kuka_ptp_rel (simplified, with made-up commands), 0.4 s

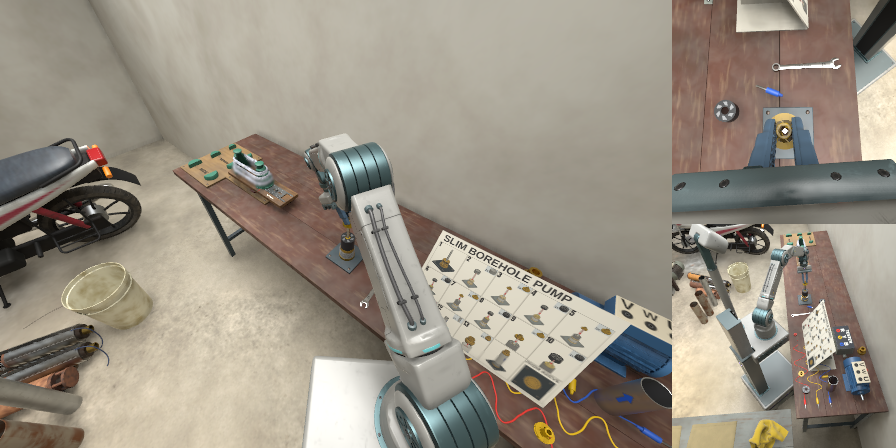R joints -27 50 -7 72 -12 84 -32, 579 150 209, -28 -44 -85, -84 54 0, 16. Torso joints 602. Base. Camera 3 155 794, 68 4 -73, 6 -100 0

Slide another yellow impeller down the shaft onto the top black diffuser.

PTP_REL {A1 0.14, A2 1.92, A3 0.17, A4 0.10, A5 0.05, A6 -1.88, A7 0.52}
GRIP(0.0)
